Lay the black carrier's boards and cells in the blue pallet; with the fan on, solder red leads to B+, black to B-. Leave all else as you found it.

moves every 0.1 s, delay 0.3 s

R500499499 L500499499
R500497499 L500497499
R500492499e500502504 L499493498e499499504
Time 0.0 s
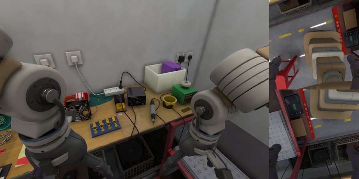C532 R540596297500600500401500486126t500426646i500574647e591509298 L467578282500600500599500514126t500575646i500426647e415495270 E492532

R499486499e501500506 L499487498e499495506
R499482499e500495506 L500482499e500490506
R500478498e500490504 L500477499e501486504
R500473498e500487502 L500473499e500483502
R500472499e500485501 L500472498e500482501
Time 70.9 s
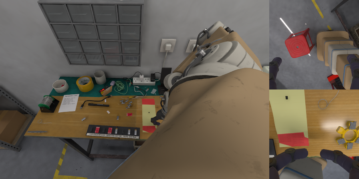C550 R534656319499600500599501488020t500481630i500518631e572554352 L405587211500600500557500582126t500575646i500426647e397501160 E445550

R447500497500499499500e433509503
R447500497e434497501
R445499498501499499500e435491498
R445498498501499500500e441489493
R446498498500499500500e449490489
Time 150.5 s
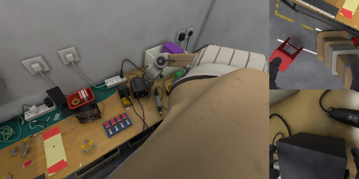C550 R520658391490592538524539411126t500418642i500581643e574569345 L406587211500600500557500582126t500575646i500426647e397501159 E445550

R500485499
R500476499
R501467498
R501463498
R501463499
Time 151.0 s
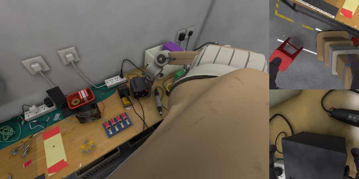C550 R520654391490592538524539411126t500418642i500581643e575568345 L406587210500600500557500582126t500575646i500426647e397501159 E445550

R500467499e500482506
R501473499e500486504
R501482499
hold
R501497499
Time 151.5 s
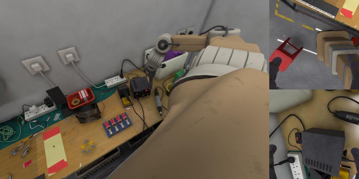C550 R520637391490592538524539411126t500418642i500581643e576555350 L406587211500600500557500582126t500575646i500426647e397502159 E445550

hold
hold
R499499500500498499500t500513504i500488504
R497498502499494498500
R495498504499489497500
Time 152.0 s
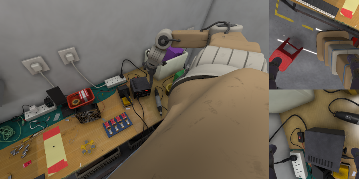C550 R520634391490592538524539411126t500418642i500581643e576552350 L406587210500600500557500582126t500575646i500426647e397502159 E445550

R494498506499484495500i500488502
R492498508499479493500i500487500
R490498510500476493500t500502500i500488500
R489498511501475492500t500509500i500489500
R489498511501475492500t500510500i500488500
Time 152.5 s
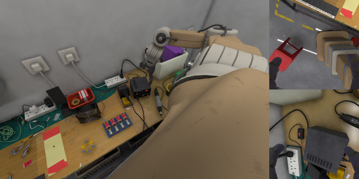C550 R517634394489593534543535417118t500431646i500566647e574555351 L406587210500600500557500582126t500575646i500426647e397502159 E445550

R488498511502475492500t500510500i500488500e482503507
R488498511503475492500t500508500i500488500
R489498512504475493500t500507500i500488500
R489499511504475493500t500507500i500488500
R489500510505475493500t500508500i500488500
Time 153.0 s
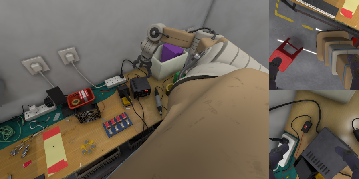C550 R511634400488595530580527447088t500443646i500548647e566560353 L406587210500600500557500582126t500575646i500426647e397502159 E445550

R490501509506474494500t500509500i500488500
R492502508506474495500t500510500i500488500
R493503507506475495500t500509500i500495500
R494505506507476496500t500511500i500495500
R495505505507478497500t500512500
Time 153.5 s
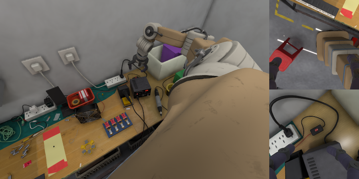C550 R505635407486594531598518492060t500455646i500531647e559561355 L406587210500600500557500582126t500575646i500426647e397501159 E445550

R497505503506482498500t500512500
R498506503505487499500t500504499i500493499
R498508502503493499500t500514495i500478492
R497509502501497500500t500507498i500492498
R498509502t500502501i500506501
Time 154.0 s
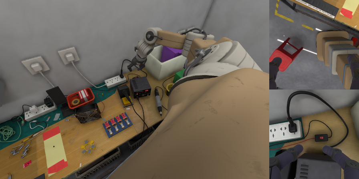C550 R502638410479592534594510533036t500471647i500524647e559561355 L406587210500600500557500582126t500575646i500426647e397501159 E445550

R499509501i500513504
R500510500
R500511500
R500512499
R500512500
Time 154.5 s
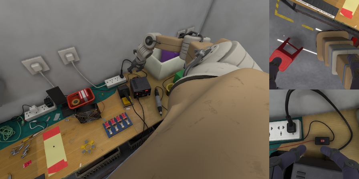C550 R501644412477591534592509537029t500476646i500521646e558564355 L406587210500600500557500582126t500575646i500426647e397501159 E445550

R500510500
R499507499
R500505499
R500503499
hold
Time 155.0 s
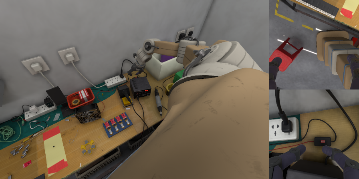C550 R500651413477591534593509537032t500475646i500524646e555567354 L406587210500600500557500582126t500575646i500426647e397501159 E445550

hold
hold
R498505501500499500500e490499502
R495512504e483501502
R494515506501499500500e479505501
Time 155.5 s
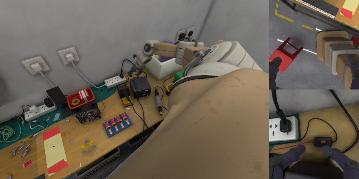C550 R500653413477591535593509537032t500475646i500524646e554568353 L406587210500600500557500582126t500575646i500426647e397501159 E445550

R494515505501499500500e478506501
R496510503
R498506501
R500504499
R500504498
